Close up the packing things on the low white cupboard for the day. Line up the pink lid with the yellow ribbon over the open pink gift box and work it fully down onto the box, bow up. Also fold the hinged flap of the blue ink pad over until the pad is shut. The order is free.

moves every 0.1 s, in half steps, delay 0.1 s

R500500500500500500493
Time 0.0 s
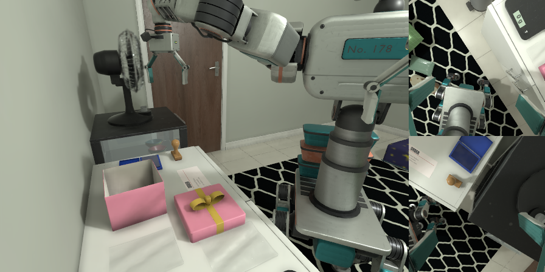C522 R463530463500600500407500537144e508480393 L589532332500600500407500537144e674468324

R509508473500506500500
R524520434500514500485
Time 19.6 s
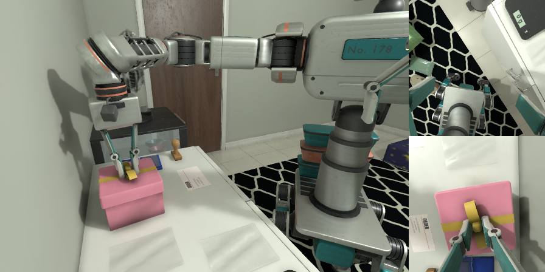C522 R451568365503600500412503452021e479502443 L590532332500600500407500537144e673468324

R501486503
R501460503501500498509
R500432500
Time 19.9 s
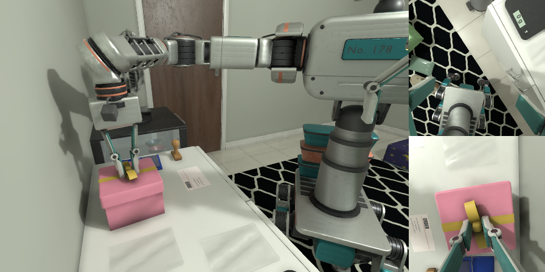C522 R451568365503600501412503452021e479501443 L589532332500600500407500537144e673468324

R492426518500506500524
R476448553501514504500
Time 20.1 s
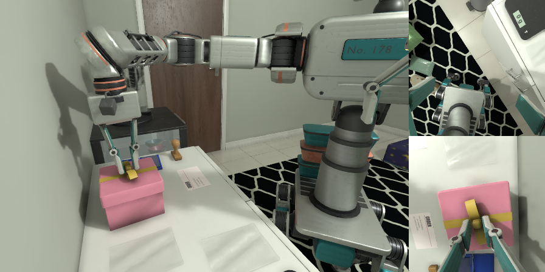C522 R451564365503600501412503452030e479500443 L589532332500600500407500537144e673468324

R460478590499522508515
R450496612497528509500
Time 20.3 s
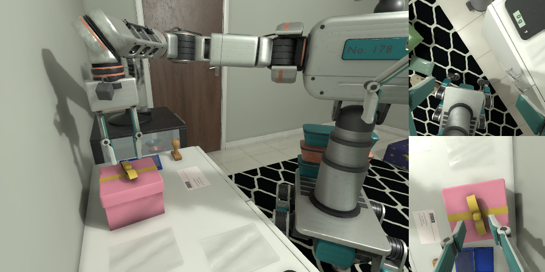C522 R449557369502600501410502456049e479498449 L589532332500600500407500537144e673468324

R448500618497530509518
R449500616497530509500
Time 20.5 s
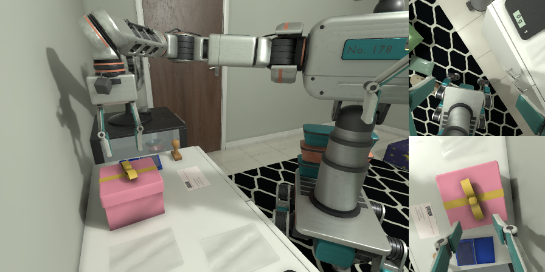C522 R446557376500600500408500461060e478499454 L589532332500600500407500537144e674468324

R458500596497550508500
R473500561495584503500
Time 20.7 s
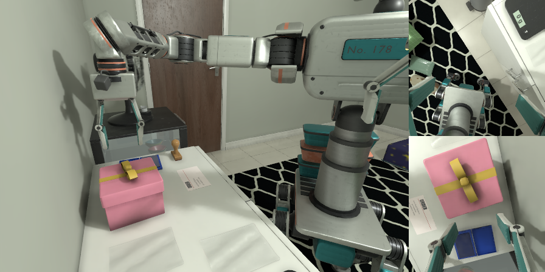C522 R441557388496600499404496471076e479501467 L589532332500600500407500537144e674468324

R489500528494616498500
R498500506494636498500e500494506
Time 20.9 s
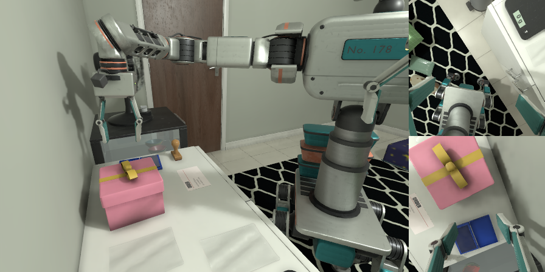C522 R438557393495600498400495495076e479501470 L589532332500600500407500537144e673468324

R500502500495642496500
R500500500494644498500
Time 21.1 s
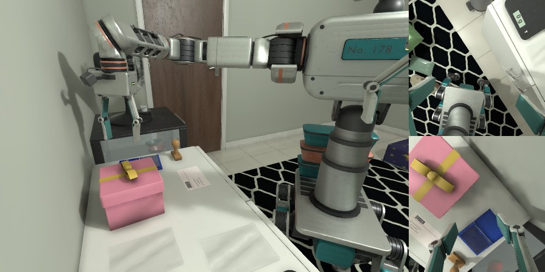C522 R438557394495600498403496524076e479501470 L589532332500600500407500537144e673468324

R492506518494626498515
R477516551493592502500
